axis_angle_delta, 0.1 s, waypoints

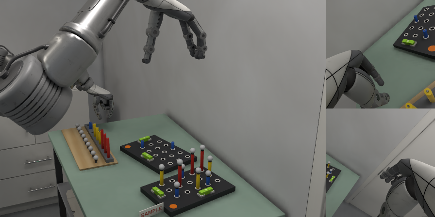R 538 -426 564, 0 0 -100, 100 0 0, 104, tips 9 -10 133, 25 112 135, 7 113 135, -11 113 131. L 605 414 97, 0 -1 -100, -99 13 0, 8, tips 16 -33 134, 17 -68 135, 7 -47 80, -11 -44 71. Base. Camera 148 -1282 792, 37 86 -36, 92 -40 0

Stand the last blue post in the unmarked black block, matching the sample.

right position: 0.0 0.0 0.0; rotation: -0.99 -0.04 0.12 0.1
left position: -3.1 4.1 -0.7; rotation: -0.29 0.95 -0.12 2.4; gripper: 0.9; thumb: 0.0 0.1 0.0; index: -0.1 -0.1 0.0; middle: 0.0 0.0 0.0; ring: 0.0 0.0 0.0
base: 0.0 0.0 0.0
